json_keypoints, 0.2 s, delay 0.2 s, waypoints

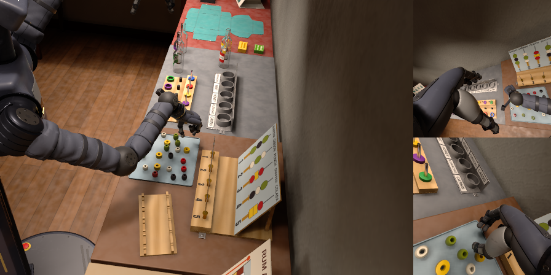R 644 69 922, 0 0 -100, 98 21 0, 31, tips 15 23 125, 23 69 125, 6 70 126, -10 40 66, -21 40 59. L 491 54 1453, 0 0 -100, -100 0 0, 96, tips 15 12 123, 21 -106 124, 4 -106 125, -13 -107 122, -28 -104 102. Base. Camera 195 -1145 1977, 31 71 -64, 94 -33 9
{"right": {"points": [643.7, 68.5, 1041.6, 618.8, 63.4, 921.5, 668.8, 74.3, 921.6], "thumb": [15.3, 23.3, 124.8], "index": [23.5, 69.4, 125.2], "middle": [6.4, 69.6, 125.7], "ring": [-9.8, 40.0, 66.2], "little": [-20.9, 39.5, 59.2]}, "left": {"points": [490.9, 54.2, 1573.1, 432.9, 54.2, 1453.1, 548.9, 54.1, 1453.0], "thumb": [15.0, 12.0, 123.1], "index": [21.1, -105.6, 124.2], "middle": [4.0, -106.2, 125.3], "ring": [-12.5, -106.9, 121.5], "little": [-28.1, -104.4, 102.2]}, "base": [0.0, 0.0, 0.000]}

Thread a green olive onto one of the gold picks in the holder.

{"right": {"points": [602.9, 64.7, 1024.5, 582.8, 60.3, 904.5, 622.7, 69.1, 904.5], "thumb": [15.3, 29.3, 123.8], "index": [23.5, 65.4, 125.2], "middle": [6.4, 63.6, 124.7], "ring": [-10.2, 40.1, 65.0], "little": [-20.7, 39.5, 60.0]}, "left": {"points": [490.7, 54.6, 1573.0, 432.7, 54.5, 1453.0, 548.7, 54.6, 1452.9]}, "base": [-0.1, 0.0, 0.000]}
